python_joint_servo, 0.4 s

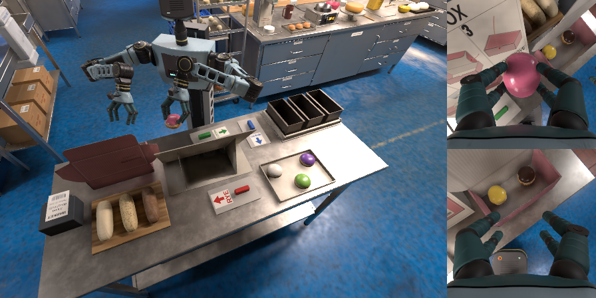R joints 78 48 -64 124 -121 98 -23, 501 -152 190, 57 0 -82, 0 -100 0, 65, tips 19 -41 131, 19 41 131, -19 41 131, -19 -41 131. L joints 92 44 -64 119 -108 96 -23, 500 121 264, 57 -11 -81, -6 -99 9, 44, tips 19 30 131, 19 -30 131, -19 -29 131, -19 30 131. Torso joints 691. Base. Camera 1077 465 863, -61 -13 -78, -24 97 2
right.servo_j([1.368, 0.835, -1.111, 2.170, -2.104, 1.702, -0.395])
right.gripper.move(0.065)
right.move_thumb(0.019, -0.041, 0.131)
right.move_index(0.019, 0.041, 0.131)
right.move_middle(-0.019, 0.041, 0.131)
right.move_ring(-0.019, -0.041, 0.131)
left.servo_j([1.608, 0.776, -1.124, 2.070, -1.879, 1.673, -0.398])
left.gripper.move(0.044)
left.move_thumb(0.019, 0.030, 0.131)
left.move_index(0.019, -0.030, 0.131)
left.move_middle(-0.019, -0.029, 0.131)
left.move_ring(-0.019, 0.030, 0.131)
torso.move(0.691)
base.move(0.000, 0.000, 0.000)

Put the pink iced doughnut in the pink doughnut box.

right.servo_j([1.366, 0.841, -1.109, 2.172, -2.103, 1.698, -0.397])
right.move_middle(-0.019, 0.042, 0.131)
left.servo_j([1.610, 0.770, -1.126, 2.067, -1.880, 1.676, -0.395])
left.gripper.move(0.041)
left.move_thumb(0.019, 0.029, 0.131)
left.move_index(0.019, -0.028, 0.131)
left.move_middle(-0.019, -0.028, 0.131)
left.move_ring(-0.019, 0.029, 0.131)
base.move(0.000, -0.011, 0.014)
